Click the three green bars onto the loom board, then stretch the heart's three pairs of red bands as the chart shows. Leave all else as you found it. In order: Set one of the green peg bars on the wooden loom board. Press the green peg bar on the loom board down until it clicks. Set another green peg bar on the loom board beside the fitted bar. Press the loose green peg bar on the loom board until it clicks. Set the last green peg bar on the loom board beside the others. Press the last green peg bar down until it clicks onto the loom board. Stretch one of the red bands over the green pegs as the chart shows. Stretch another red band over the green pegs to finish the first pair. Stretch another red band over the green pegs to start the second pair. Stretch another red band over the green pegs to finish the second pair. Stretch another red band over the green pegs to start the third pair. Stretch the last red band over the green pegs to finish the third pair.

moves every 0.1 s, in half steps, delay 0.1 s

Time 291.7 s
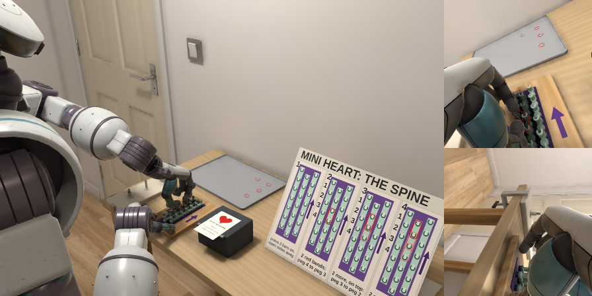C526 R443702539551562560428493569043t513515651i521603653m508555593e438706385 L459699560506600498445502416004t523460634i527425635m509446593e344623601

L509502511500490500500
Lt502496499
Lt502494498
Lt502495498i500501500
Lt502493497i500503499m500500498
L504502506499500502500m500500496
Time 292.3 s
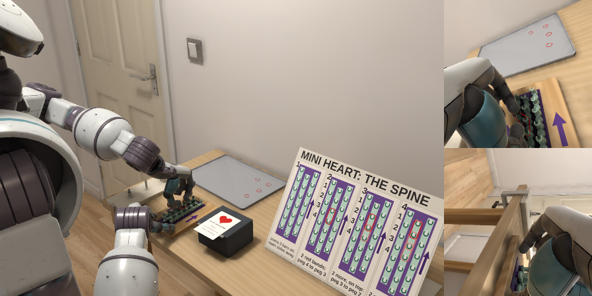C526 R443702539551562560428493569043t513515651i521603653m508555593e438706385 L460699561506600499451502413007t522463634i527425635m509446593e347625601

L501502503501500503500i500501499
Rt513501501 L499502497501496503500t502494498i500501500m500500496
L494504492499486502500i500501500m500500496
L492504491500476500500t500502501i499496502m500500504
L494506492500474500500t500503502i499494503m500501505
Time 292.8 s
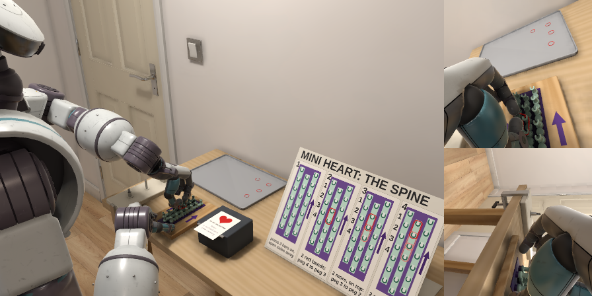C526 R443702539551562560428493569043t513515651i521603653m508555593e438706385 L459699560505600499455502411000t524455632i527430633m509446587e349626600

L498506493499478502500i499493502e531516496
L501504498501488503500m500499502
Li499496501
hold
L501502503500502500500t500502501
